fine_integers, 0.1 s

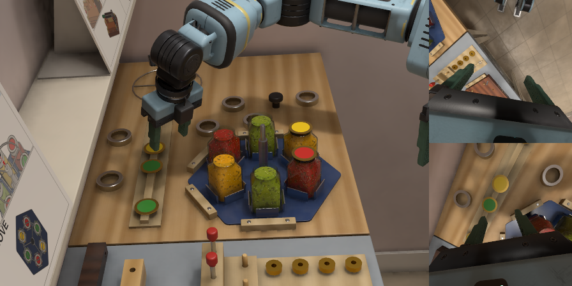R 515 -598 93, -1 -28 -96, -100 1 0, 61. L 431 -32 252, 0 0 -100, 0 100 0, 110. Base. Camera 1119 285 805, -52 -64 -57, -74 66 -6
51472,-59756,9330,20534,-20836,2884,6082,43082,-3176,25218,-27,31388,-11,11000,0,0,0

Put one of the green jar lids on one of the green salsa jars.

53832,-61699,6206,20267,-20391,3518,6082,43091,-3181,25208,-27,31396,-16,11000,-13,1,3
